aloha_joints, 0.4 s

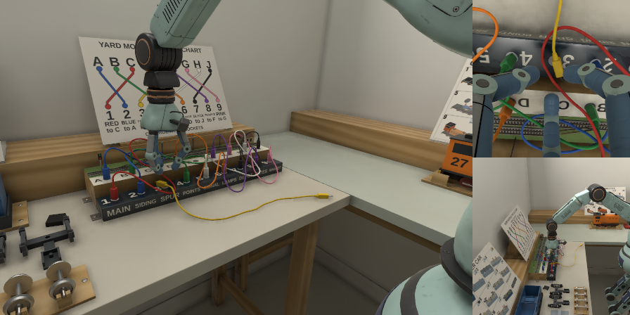R joints -12 41 81 -2 50 -53, 556 120 87, 0 0 -100, 40 92 0, 30, tips 0 -23 146, 20 11 147, -20 12 146. Torso joints 271. Base. Camera -39 349 326, 76 -56 -33, -58 -81 4
[-0.207, 0.716, 1.422, -0.040, 0.865, -0.926, 0.21, 0.000, -0.023, 0.146, 0.020, 0.011, 0.147, -0.020, 0.012, 0.146, 0.271, 0.000, 0.000, 0.000]

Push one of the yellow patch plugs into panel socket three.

[-0.219, 0.705, 1.427, -0.075, 0.874, -0.952, 0.17, 0.000, -0.020, 0.146, 0.016, 0.010, 0.146, -0.017, 0.010, 0.146, 0.271, 0.000, 0.000, 0.000]
